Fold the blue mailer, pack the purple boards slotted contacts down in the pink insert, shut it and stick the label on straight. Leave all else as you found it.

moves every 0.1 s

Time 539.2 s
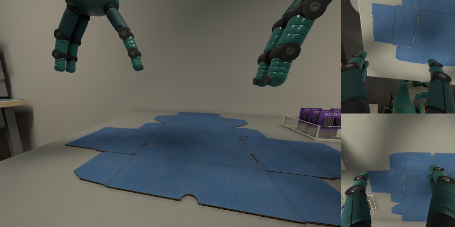C512 R543496283499600500401499515126t500425646i512574647m488574647e616451268 L465490317500600501599500487126t500575645i512426647m488426647e401463301 E508511

hold
R500496500 L500496500
R500488499501500500500e498499501 L500487499501500500500e502491498
R500478499e497494500 L500477498e502482495
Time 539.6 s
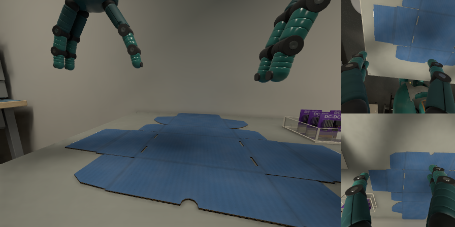C512 R543495283499600502401499515126t500425646i512574647m488574647e615454267 L465489317500600502599500487126t500575645i512426647m488426647e401465301 E508512

R500472499502500500500e496487497 L500471499502500500500e502475493
R500476499e496486496 L500476499501500500500e502477492
R500479500e496485493 L500478499e501477491
R499480500e496484491 L500480500e501477489
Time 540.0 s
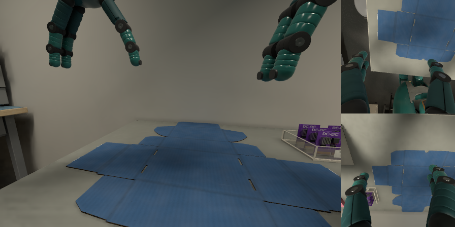C512 R543495281499600503401499515126t500425646i512574647m488574647e614457264 L465488315500600503599500487126t500575645i512426647m488426647e402464296 E508511

R500483500e496485489 L500483500e501478487
R500488500499500500500e496488487 L501488501499500500500e502479486
R500498501498500500500e496497490 L501499502498500500500e502488488
R501504502498500500500e498505497 L500507503498500500500
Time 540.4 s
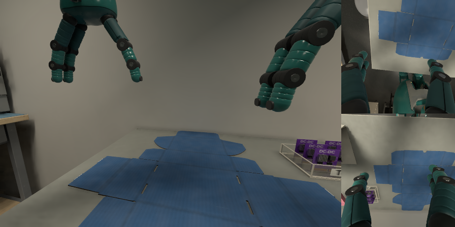C512 R543502281499600502401499515126t500425646i512574647m488574647e612465259 L465495315500600501599500487126t500575645i512426647m488426647e403467290 E508511

hold
hold
R499496500
hold
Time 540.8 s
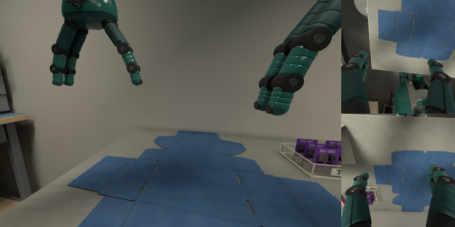C512 R543503281499600500401499514126t500425646i512574647m488574647e611466259 L465497315500600500599500487126t500575645i512426647m488426647e403468290 E508511

E492502
E470507
E439515
E406524
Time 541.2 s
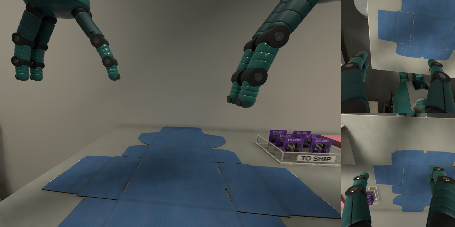C514 R534502287499600500400499499126t500425646i512574647m488574647e605465276 L452496308500600500600500502126t500575645i512426647m488426647e394467273 E499514

E380530
E368533
E370533
E388528
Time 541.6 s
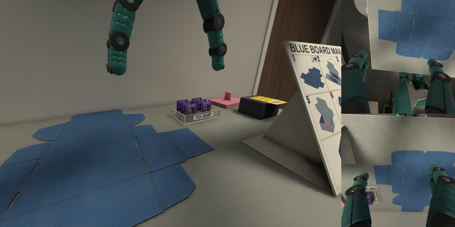C522 R497499296499600500416499446126t500425646i512574647m488574647e563462324 L416493271500600500584500555126t500575645i512426647m488426647e386464210 E467522

E417521
hold
hold
hold
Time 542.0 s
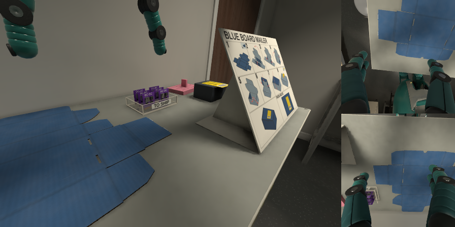C525 R482498294499600500430499429126t500425646i512574647m488574647e541461336 L409491251500600500570500572126t500575645i512426647m488426647e392463186 E454525

hold
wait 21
B500501499
B499505497
R500500500 B498511493
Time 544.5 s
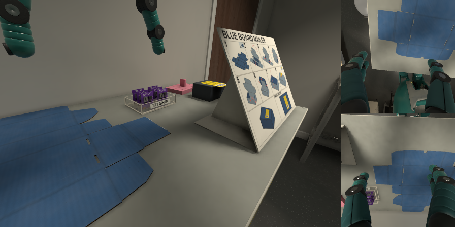C525 R482497294499600500430499429126t500425646i512574647m488574647e540461335 L409491251500600500569500572126t500575645i512426647m488426647e392463185 E454525

B497518489
B496524485
L499500499500500500500 B495529482
B495532480
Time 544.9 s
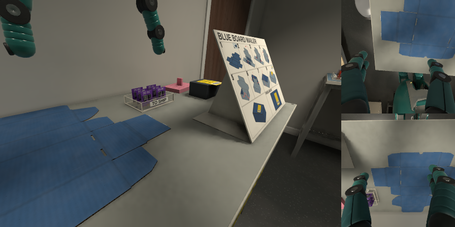C525 R482497294499600500430499429126t500425646i512574647m488574647e541461336 L409491251500600500569500572126t500575645i512426647m488426647e393463186 E454525

B495533479
B495532479
B495530480
B495527483
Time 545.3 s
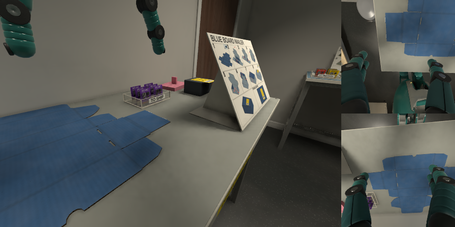C525 R482497294499600500430499429126t500425646i512574647m488574647e541461335 L409491251500600500569500572126t500575645i512426647m488426647e392463186 E454525

B496522487
B497515490
B499508494
hold
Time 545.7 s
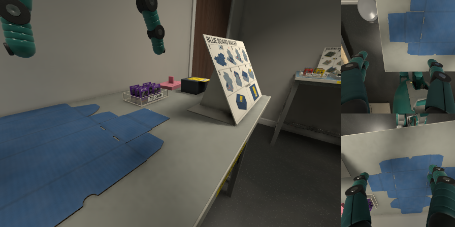C525 R482497294499600500430499429126t500425646i512574647m488574647e541461336 L409491251500600500569500572126t500575645i512426647m488426647e393463186 E454525

L501500501
hold
hold
hold
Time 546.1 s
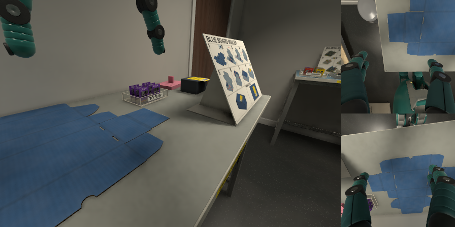C525 R482497294499600500430499429126t500425646i512574647m488574647e540461336 L409491251500600500569500572126t500575645i512426647m488426647e393463186 E454525

hold
hold
E501500
E515500
E543500
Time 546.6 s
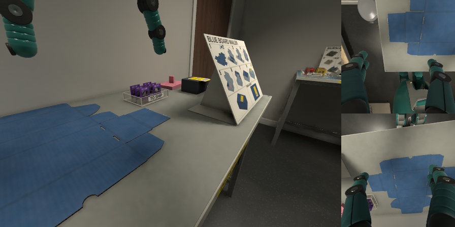C525 R483497294499600500429499430126t500425646i512574647m488574647e542461336 L409491252500600500570500571126t500575645i512426647m488426647e392463187 E455525

E578500
E606500
E622500
E621500
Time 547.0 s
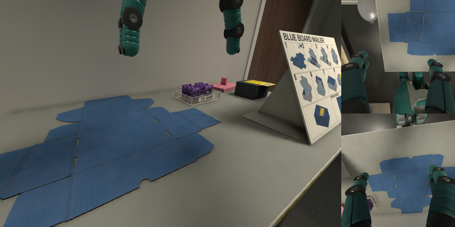C525 R510497295499600500407499463126t500425646i512574647m488574647e581461311 L426491286500600500592500538126t500575645i512426647m488426647e385463233 E478525

E603500
E570500
hold
hold
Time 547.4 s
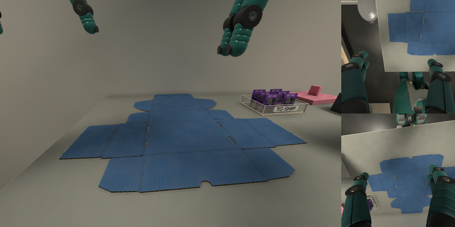C525 R534497287499600501400499499126t500425646i512574647m488574647e605461276 L452491308500600500600500502126t500575645i512426647m488426647e394463274 E499525

hold
hold
hold
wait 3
L502501499499499499500
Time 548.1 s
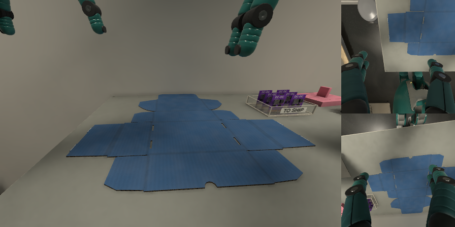C525 R535497287499600501400499500126t500425646i512574647m488574647e606461274 L453491309500600500600500501126t500575645i512426647m488426647e395463275 E500525

L505501498498498497500
L507502497497497494500e497500498
L510502495496496492500e495499497
L513502493495494491500e496500497
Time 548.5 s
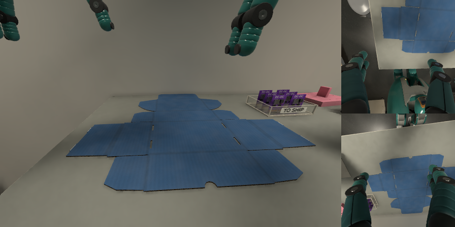C525 R535497287499600500400499500126t500425646i512574647m488574647e606461275 L457492307510599495599491507126t500575645i512426647m488426647e394463275 E500525

L516501492493492489500e495501496
L518499491491491486500e494500495
L520498491489489485500e493502495
L523494491487486483500e493502495
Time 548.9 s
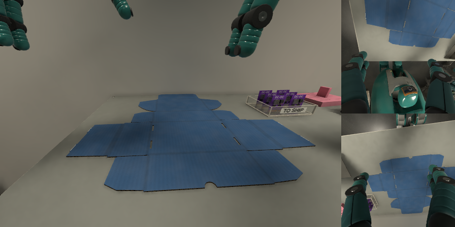C525 R535498287499600500400499500126t500425646i512574647m488574647e606461274 L467491303532593485593472525126t500575645i512426647m488426647e392463273 E500525

L525490491485484482500e492501494
L526486492483482481500e491501493
L526481495480480480500e491502492
L526476498477479478500e491502492
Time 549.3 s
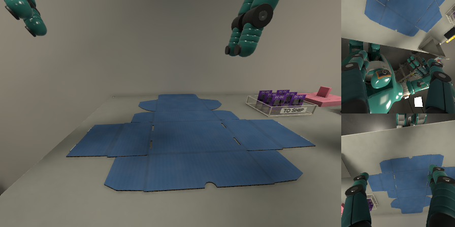C525 R535497287499600501400499500126t500425646i512574647m488574647e606461274 L479484300563573475570459559126t500575645i512426647m488426647e389464270 E500525

L525474502476480477500e491503492
L525477505478483477500e493505494
L526481507482487477500e495505496
L526487510485487476500e496507498
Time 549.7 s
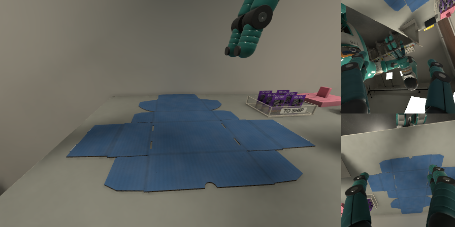C525 R535498287499600500400499500126t500425646i512574647m488574647e606461274 L491473302589538476538463585126t500575645i512426647m488426647e386465268 E500525

L523492517485485478500e497509498
L518497524485482480500e498508498
L513504532484478483500e497507497
L506517539482475488500e497509498
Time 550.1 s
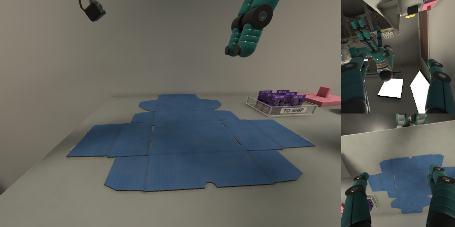C525 R535498287499600500400499500126t500425646i512574647m488574647e606461274 L499473315600508500502479598126t500575645i512426647m488426647e385468267 E500525

L502525546483473491500e500509501
L504529554486473495500e509508508
L510531560490474500500e520506517
L515532561494476505500e528503523
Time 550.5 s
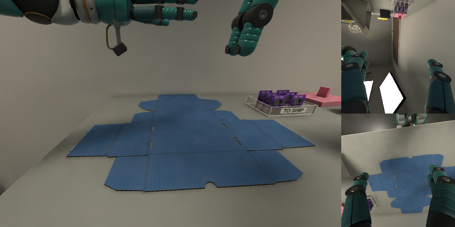C525 R535497287499600501400499500126t500425646i512574647m488574647e606461274 L501486341593506537463499593126t500575645i512426647m488426647e389471271 E500525

L515538557494478510500e532502524
L511539552490478512500e533501522
L505532547485477510500e533498519
L501530540479477508500e532497516
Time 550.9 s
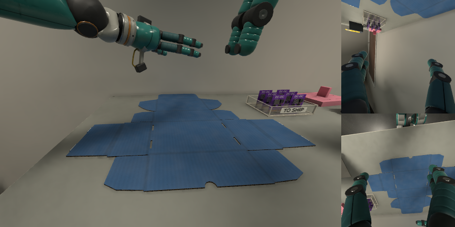C525 R535497287499600501400499500126t500425646i512574647m488574647e606461275 L504502363573529562434507575126t500575645i512426647m488426647e403471281 E500525

L499527531475478507500e531496514
L500528519473479506500e531496513
L502528507473482506500e530496511
L503527497473485507500e530494509
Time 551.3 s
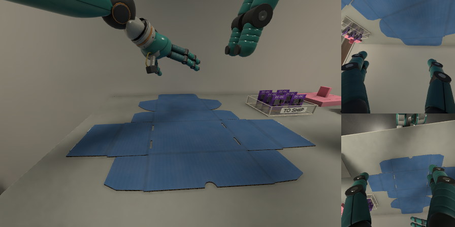C525 R535497287499600501400499500126t500425646i512574647m488574647e606461274 L503516370551561561415525545126t500575645i512426647m488426647e416470286 E500525

L506524487473489507500
L508521479473491507500
L507517475474493506500
L499514477476494506500
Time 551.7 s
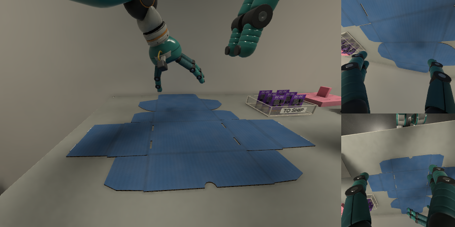C525 R535498287499600500400499500126t500425646i512574647m488574647e606461274 L505525360537585537407531522126t500575645i512426647m488426647e428468289 E500525

L485513485480494507500
L471512494484494508500
L462512499487494508500e499507500
L459512500488494507500e495510499
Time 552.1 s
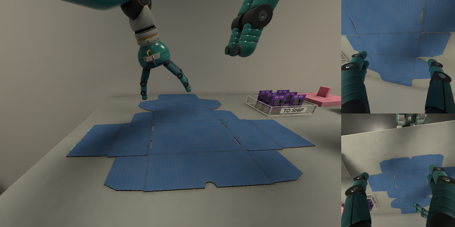C525 R535498287499600501400499500126t500425646i512574647m488574647e606461274 L492531357525595519403524507126t500575645i512426647m488426647e431469289 E500525

L461511499489495506500e494509499
L465509497490495505500e495507499
L471509496491496504500e496507499
L477506496493497503500e497505499
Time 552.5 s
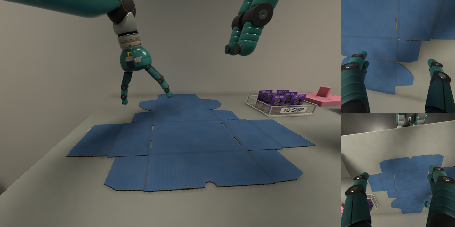C525 R535497287499600501400499500126t500425646i512574647m488574647e606461274 L477535355518598506402518497126t500575645i512426647m488426647e428473289 E500525

L482506496494498502500e497505499
L487502498496498501500e498502499
L493502498498499501500
L498500499
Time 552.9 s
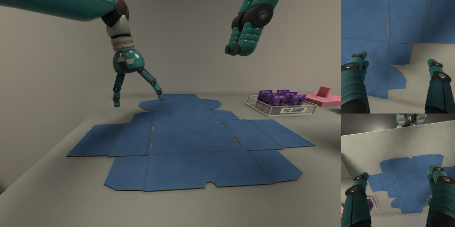C525 R535497287499600501400499500126t500425646i512574647m488574647e606461274 L472536354516599501401516494126t500575645i512426647m488426647e427474289 E500525

hold
hold
R504507513500500501500t500502500i500498500m500498500e505496496 Lt500497500i500503500m500503500
R509515527500499502500t500511500i500489500m500489500e508499494 Lt500489500i500511500m500511500
R513520537500499502500t500512500i500488500m500488500e507509495 Lt500488500i500512500m500512500
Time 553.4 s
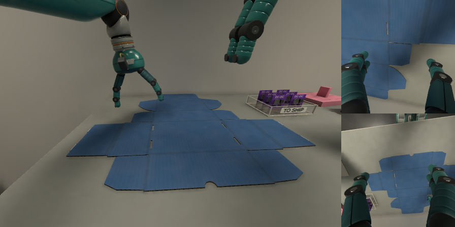C525 R537500293498600500400498500124t500429646i512570647m488570647e608460273 L472536354516599501401516494123t500571646i512431647m488431647e427474289 E500525

R514523542500499502500t500510499i500489499m500489499e504514498 Lt500490500i500511500m500511500
R514524544500499503500t500507499i500490499m500490499 Lt500493500i500511500m500511500
R514526545500499503500t500506500i500489500m500489500 Lt500494500i500511500m500511500
R514524545501499503500t500506500i500488500m500488500 Lt500494500i500511500m500511500
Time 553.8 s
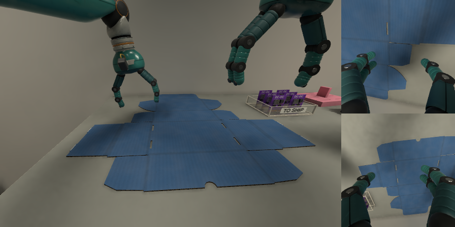C525 R543511312494600499400494499097t500441645i512555646m488555646e609467273 L472537354516599501401516494097t500559646i512445647m488445647e427474289 E500525

R514524544501499502500t500506500i500487498m500487498 Lt500494499i500511499m500511499
R514524544501499502500t500508500i500488494m500488494 Lt500493500i500511495m500511495
R514525544500498503500t500508500i500489489m500489489 Lt500492500i500512490m500512490
R513525544500498503500t500509499i500495493m500495493 Lt500491499i500506493m500506493
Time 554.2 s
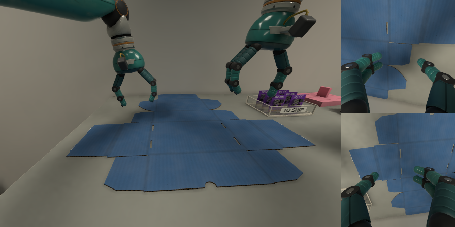C525 R549522331490599499401490497072t500449646i512539641m488539641e604473276 L472536354516599501401516494074t500551646i512460642m488460642e427474289 E500525

R513525545501499503500t500509496i500497495m500497495 Lt500491495i500504493m500504493
R513523545501499503500t500509492 Lt500491492
R513523544501499502500t500508493 Lt500493493i500500499m500500499
R511520537501499502500t500505502i500496498m500496498 Lt500494500i500504499m500504499
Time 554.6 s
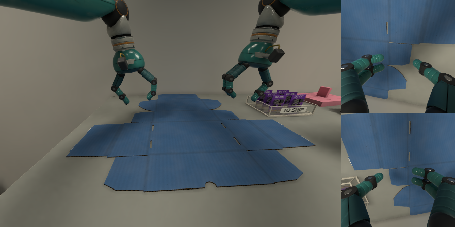C525 R555531349486599498401486495059t500460640i512536636m488536636e592478283 L472536354516599501401516494059t500540640i512464636m488464636e427474289 E500525

R508515529t500497503i500500499m500500499 Lt500501501i500500499m500500499
R504507516t500501496i500501500m500501500 Lt500499496i500500499m500500499
R500502505t500504495i500499500m500499500 Lt500496497i500502499m500502499
R499500501501500500500t500501496i500501501m500501501 L500500500t500499497i500499501m500499501
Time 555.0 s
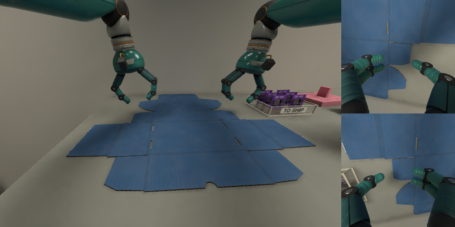C525 R558537359484599498401484494056t500462639i512535635m488535635e582478286 L472536354516599501401516494055t500537637i512465635m488465635e427474288 E500525

Rt500500497 Lt500500498
R499504500 L499504500
R495522499i500501500m500501500 L495522498i500499500m500499500
R491539497 L492540497
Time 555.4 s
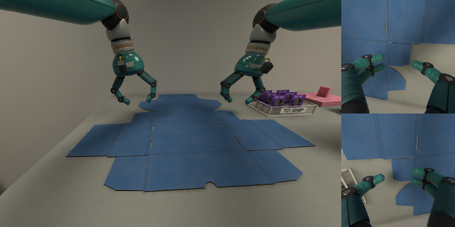C525 R557541359484599499401484494055t500463635i512535636m488535636e581481286 L471541354516599501401516494055t500536635i512465636m488465636e426477288 E500525

R494534497 L494535497
R498518499 L498517498
R500508499 L500508499
R501507498 L500507499
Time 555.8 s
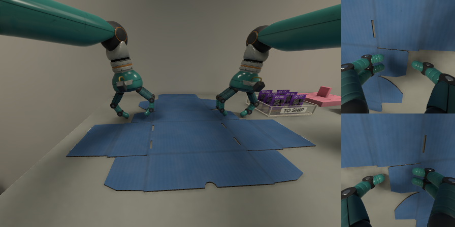C525 R555551358484599499401484494055t500463634i512536636m488536636e580486285 L470551353516599501401516494055t500536635i512464636m488464636e426482287 E500525

R500504500 L500505499
L500502500
R499503500
hold
Rt500498502
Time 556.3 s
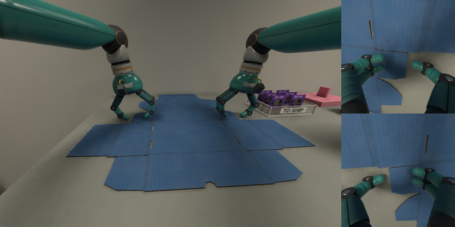C525 R555552358485599499401485494055t500464633i512536636m488536636e580486286 L470552352516599501401516494055t500536635i512464636m488464636e426483287 E500525

hold
L500500501
Rt500498502 L500502501
hold
Rt500498502 L500502500
Lt500501500
hold
Rt500497503
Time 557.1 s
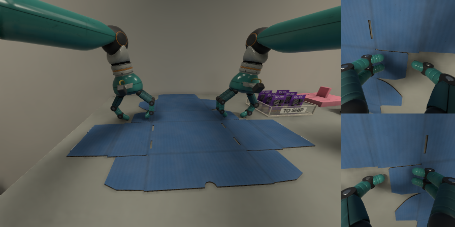C525 R555551358485599499401485494055t500464634i512536636m488536636e580486286 L470553352516599501401516495055t500536634i512464636m488464636e426483288 E500525

hold
L500503500
L500504501t500502501
hold
Rt500497502 Lt500502502
Lt500502502
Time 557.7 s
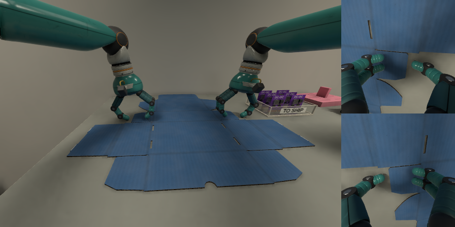C525 R555551358485599500401485494055t500464635i512536636m488536636e580486286 L470553353515599501401515494055t500536633i512464636m488464636e426483288 E500525

hold
R500504497 L501503497t500503503
R500504490 L501504490
R501504486t500497501 L501504487
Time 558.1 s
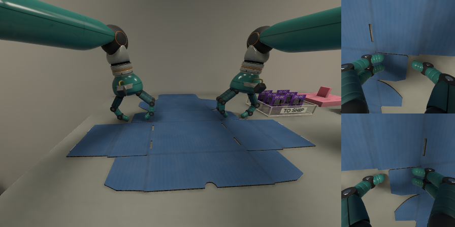C525 R555551356485599500401485494055t500463635i512536636m488536636e583487284 L470553351515599502401515495055t500536634i512464636m488464636e424483287 E500525

R502504487 L500504489
R502504488t500496501 L501504489
R502504484 L501504486t500504503
R502504478 L501504481t500505502
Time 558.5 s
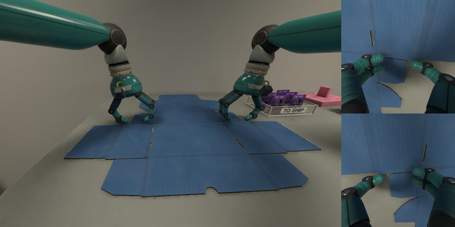C525 R556551351485599500401485494056t500463634i512536636m488536636e591488281 L470552346515599502401515495054t500536634i512464636m488464636e419483286 E500525

R503503473e529501486 L501505476e482499495
R504503468 L502505473
R504503465t500497502 L502505470
R503504463 L502505467498499499500t500504502
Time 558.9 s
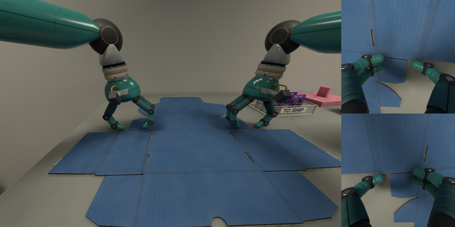C525 R557551337485599500401485494056t500463634i512536636m488536636e604488274 L472552334515599502401515495056t500537634i512464636m488464636e411482283 E500525

R503504461 L502505465
R504504460 L503505466
R504504461 L503505466
R503504464t500498502 L502505467
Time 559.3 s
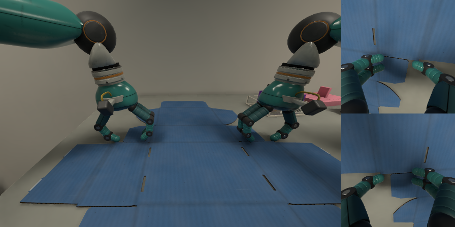C525 R558551321485599500401485494056t500463634i512536636m488536636e615488265 L473552320515599502401515495056t500537635i512464636m488464636e404482280 E500525

R503504467 L502506471e488499494
R503503470 L502506474
R502503475 L501505477
R501503481 L501505482
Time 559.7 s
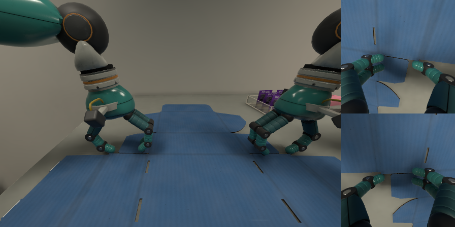C525 R559551310485599500401485494055t500463635i512536636m488536636e621487259 L474552311515599502401515495056t500537634i512464636m488464636e400481278 E500525

R501504487 L501505488
R501504492 L500505492t500503502
Rt500497501
R501498499 L500500499
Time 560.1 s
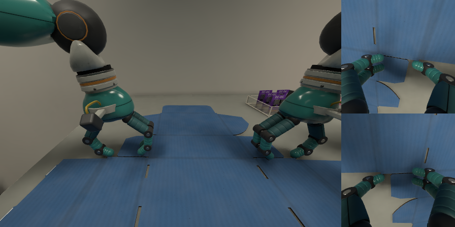C525 R559551307485599499401485494056t500463635i512536636m488536636e623486257 L474552309515599501401515495056t500537635i512464636m488464636e399481278 E500525

R501488502e500491502 L500489502
R500479504500503500500t500492507i500508511m500508511 L499479504500500500500t500508508i500492511m500492511
R500479502500509500500t500488510i500511510m500511510 L499473503500501502500t500514510i500483511m500483511
R498481499500514501500t500490508 L503473506499502505500t500521508i500479508m500479508
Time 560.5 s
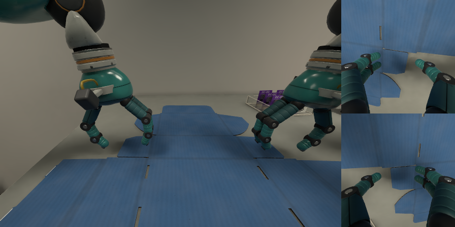C525 R559543308484599501401484503076t500452643i512545645m488545645e623482257 L474542310513599501401513495081t500549644i512452646m488452646e400476278 E500525

R495479497500517501500i500507503m500507503 L507472516499502506500t500524503i500476502m500476502
R489481494500518500500i500505501m500505501 L509474525500502506500t500519501i500484501m500484501
R483487490500518500500t500499500 L511479530500503506500t500510500i500488500m500488500
R479492488500518500500 L511485529499503506500t500504500
